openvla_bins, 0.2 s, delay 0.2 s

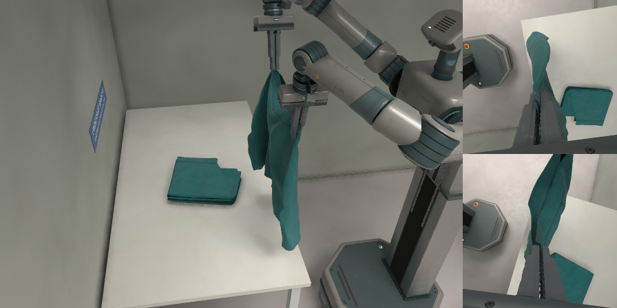R 149 -303 1380, 5 96 28, -96 12 -24, 3. L 191 -64 1191, -2 68 73, -99 9 -11, 4. Base. Camera 2007, -1 -80 -60

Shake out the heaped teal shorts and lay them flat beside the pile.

128 128 129 127 126 127 7 128 127 127 126 128 128 9 128 128 128
